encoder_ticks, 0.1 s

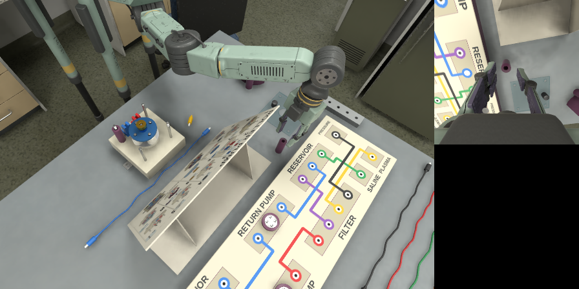R joints 53 108 -86 51 -86 109 -59, 786 -320 102, -9 -13 -99, -83 56 0, 41. Torso joints 602. Base. Camera 687 -773 783, -11 46 -88, 96 28 3
2651,3273,1064,2625,1067,3285,1380,41,602,0,0,2048

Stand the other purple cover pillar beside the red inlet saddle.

2673,3252,1060,2664,1063,3263,1397,41,602,0,0,2048
